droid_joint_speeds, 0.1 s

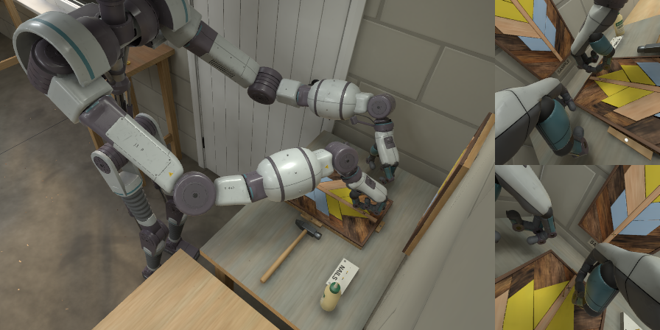R joints 60 4 -57 65 14 -68 48, 842 124 916, 6 0 -100, 100 6 6, 0, tips 24 49 133, 28 64 135, 9 54 84. L joints 49 23 -15 65 52 -74 -42, 837 295 924, 1 0 -100, -72 69 -1, 24, tips 24 -27 133, 25 -89 135, 9 -54 93. Torso joints 568. Base. Camera 804 -719 1897, -30 62 -73, 89 46 3

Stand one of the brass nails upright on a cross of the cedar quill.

[-0.10, 0.33, 0.11, 0.33, 0.04, 0.02, -0.09, 1.00, -0.010, -0.050, 0.010, -0.010, 0.060, 0.020, 0.000, 0.000, 0.025, -0.05, -0.10, -0.06, 0.08, 0.21, 0.04, -0.44, 0.92, 0.000, -0.041, 0.000, 0.000, 0.033, 0.000, 0.000, 0.000, 0.000, 0.000, 0.000, 0.000, 0.00]
